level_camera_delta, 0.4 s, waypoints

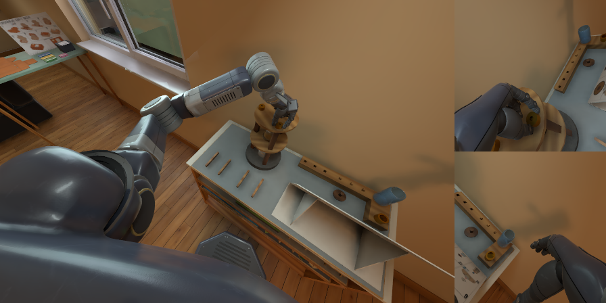R 666 423 34, 0 100 0, 39 0 92, 96, tips 15 -12 123, 21 106 124, 4 106 125, -13 107 122, -28 104 102. L 194 400 403, 0 100 0, -91 0 -42, 3, tips 0 -33 125, 28 -58 126, 7 -44 69, -10 -42 62, -21 -41 56. Base. Head 23 55. Camera 723, 0 82 57, 100 0 0

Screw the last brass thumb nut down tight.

R500500500500500500500 L500501500500500500512t509509500i491491500m500500499r500500499l500500500 B500500500
